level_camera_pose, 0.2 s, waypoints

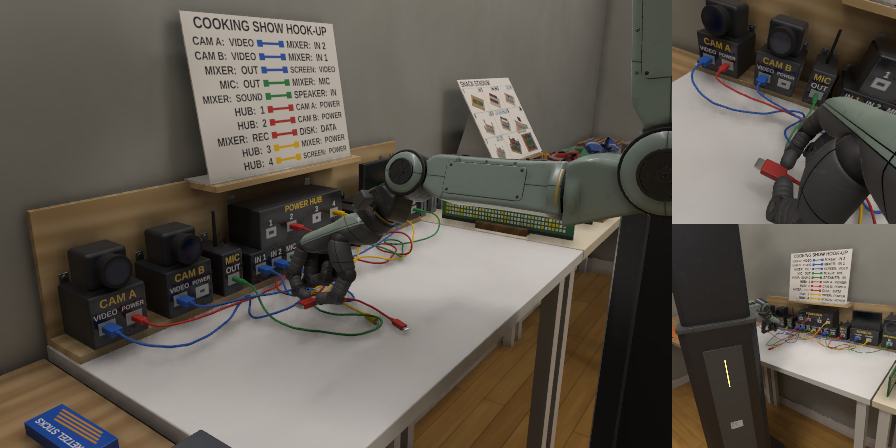R -39 370 828, -22 93 -30, -77 3 64, 3, tips 22 40 128, 25 70 131, 8 54 76, -13 52 67. Base. Camera 426, 0 27 96, 100 1 0
R490593457478593470423503564003t500500500i500500500m500500500r500500500 B500500500

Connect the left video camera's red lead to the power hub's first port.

R491590461473593476438502578000t503522487i504478485
